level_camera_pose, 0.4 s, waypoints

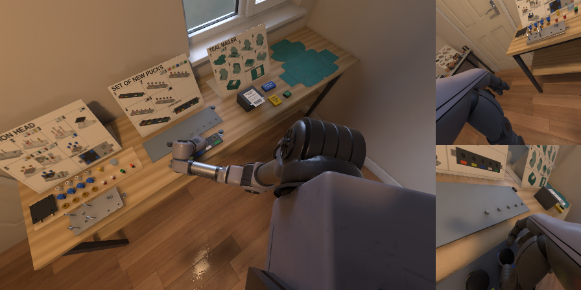R -115 843 399, -1 100 -2, 48 2 88, 19, tips 13 23 108, 23 69 110, 5 44 64, -12 42 57, -28 40 52. L -234 677 -322, 0 100 0, 97 0 -25, 96, tips 15 12 123, 26 -105 124, 5 -106 125, -16 -106 122, -40 -102 103. Base. Camera 865, 0 89 45, 100 0 0
R471711350499600498548502588019t500500500i500500500m500500500r500500500l500500500 L442669170500600500597500475096t500500500i500500500m500500500r500500500l500500500 B500500500

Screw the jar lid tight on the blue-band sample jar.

R471710350501600498460502591018t501501500m500499510r500498508l500499506 L442670169500600500597500475096
